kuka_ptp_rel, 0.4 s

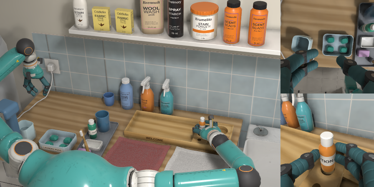R joints 54 94 -42 108 -112 4 -68, 628 -316 83, 83 47 -32, 49 -87 0, 23, tips 0 -20 145, 12 21 147, -12 19 147. L joints 121 96 -57 101 -70 114 -50, 437 363 274, 15 0 -99, 0 -100 0, 31, tips 0 25 145, 12 -23 146, -12 -24 147. Torso joints 407. Base. Camera -925 -591 1258, 79 29 -54, 31 -95 -5

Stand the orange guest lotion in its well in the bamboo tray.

R: PTP_REL {A1 -4.46, A2 -2.32, A3 3.52, A4 -0.64, A5 -2.98, A6 0.00, A7 0.37}
R: GRIP(8.2)
L: GRIP(31.7)
